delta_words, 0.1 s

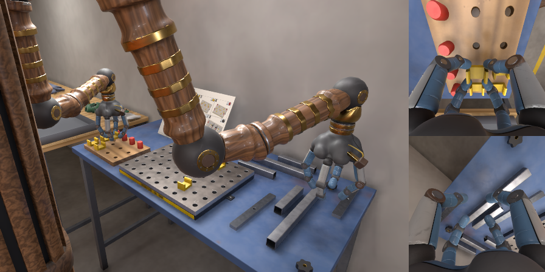R 363 449 666, 0 100 0, -74 0 67, 59, tips 0 -40 179, 39 0 179, 0 40 179, -40 0 179. L -440 527 1228, 0 100 1, 4 1 -100, 45, tips 0 33 178, 31 2 178, -2 -32 178, -32 -2 178. Base. Camera 1454, 0 39 92, 100 -1 0

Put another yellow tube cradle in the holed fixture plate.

R right 0 tipaway 0 open 1t500500500i500500500m500500500r500500500 L right 34 up 10 near 37 tipaway 0 close 15t500493497i491497496m504509496r509505496 B500500500
